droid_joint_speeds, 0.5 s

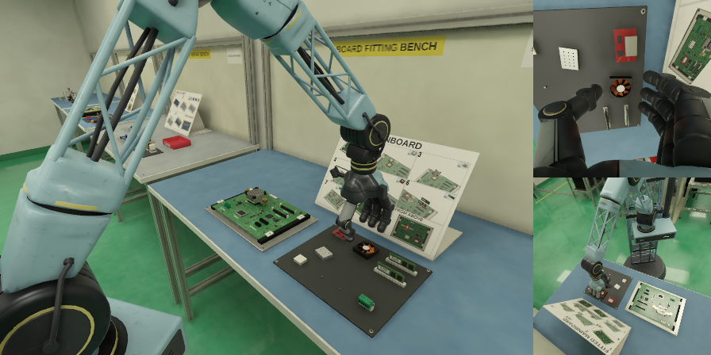R joints 29 30 -10 106 8 39 -5, 594 -398 74, 8 -6 -99, 78 -62 10, 62, tips 0 -44 176, 30 41 178, 0 41 178, -30 42 178. Torso joints 447. Base. Camera -105 -378 527, 86 30 -41, 31 -95 -5

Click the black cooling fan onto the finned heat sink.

[0.05, 0.13, 0.00, -0.14, 0.00, 0.17, -0.04, 0.59, 0.000, 0.000, 0.000, 0.000, 0.000, 0.000, 0.000, 0.000, 0.000, 0.000, 0.000, 0.000, 0.000, 0.000, 0.000, 0.000]
